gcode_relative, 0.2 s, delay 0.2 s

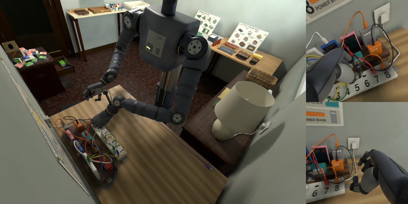R 462 -174 142, 51 39 -77, 80 -53 26, 18, tips 17 24 106, 17 70 108, 6 44 74, -10 40 66, -21 39 60. L 516 -23 104, 5 -28 -96, -100 1 -6, 0, tips 14 -35 124, 16 -54 126, 6 -45 62, -10 -43 56, -22 -42 51. Base. Camera 708 497 856, -56 -42 -72, -69 71 12

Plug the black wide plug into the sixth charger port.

T1 G91 G1 X1.3 Y-1.5 Z0.2 A-0.8 B-0.5 C-0.6 S18.1
T2 G91 G1 X0.5 Y0.1 Z-7.2 A0.1 B-0.1 C-0.1 S0.3
